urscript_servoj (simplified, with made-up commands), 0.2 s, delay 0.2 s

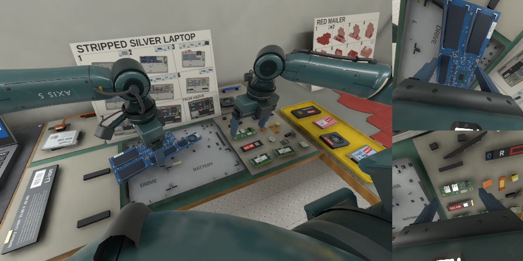R joints 88 71 -86 119 91 -93 48, 383 -306 49, -1 0 -100, 0 -100 0, 95. L joints 99 15 -97 101 -83 84 11, 398 -3 55, 0 1 -100, 96 28 0, 89. Torso joints 256. Base. Head -20 46. Camera 105 -27 403, 66 -24 -72, -34 -94 0
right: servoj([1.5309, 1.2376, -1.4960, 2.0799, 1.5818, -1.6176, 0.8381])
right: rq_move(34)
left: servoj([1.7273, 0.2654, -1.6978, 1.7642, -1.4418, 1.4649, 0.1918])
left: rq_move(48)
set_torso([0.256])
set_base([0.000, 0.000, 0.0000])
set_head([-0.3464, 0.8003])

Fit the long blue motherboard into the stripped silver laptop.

left: servoj([1.6752, 0.1658, -1.7073, 1.6541, -1.4824, 1.4431, -0.0767])
left: rq_move(74)
set_base([0.000, 0.000, 0.0004])
